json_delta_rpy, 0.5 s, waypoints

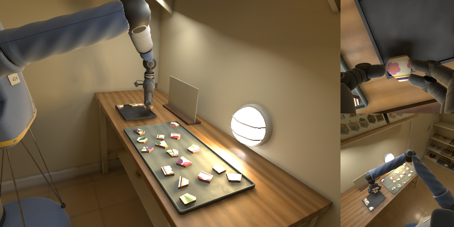R 760 135 62, 0 -1 -100, 21 98 -1, 43, tips 0 -33 159, 15 32 160, -15 32 160. Base. Camera 472 -1061 519, 32 87 -37, 95 -31 7

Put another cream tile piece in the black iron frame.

{"arm": {"position": {"x": -18.0, "y": 110.4, "z": -10.1}, "rotation": {"roll": 0.1, "pitch": -0.1, "yaw": 8.7}, "grip": 0.18, "thumb": {"thumb_x": 0.0, "thumb_y": 6.1, "thumb_z": -2.2}, "index": {"index_x": 0.0, "index_y": -4.4, "index_z": -1.4}, "middle": {"middle_x": 0.0, "middle_y": -4.8, "middle_z": -1.8}}, "base": {"forward": 0.0, "left": 0.1, "turn_left": 0.0}}
